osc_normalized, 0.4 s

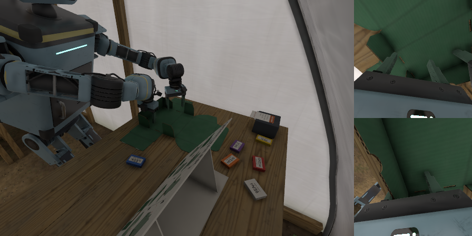R 373 135 15, -2 1 -100, 94 -34 -2, 59. L 512 219 70, 1 0 -100, -88 -47 -1, 80. Base. Camera 654 -601 544, -13 82 -56, 99 17 1

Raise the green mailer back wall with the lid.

[0.000, 0.000, 0.000, 0.000, 0.000, 0.000, -0.09, 0.152, -0.035, 0.029, -0.003, -0.005, -0.441, -0.45, 0.000, 0.000, 0.000]
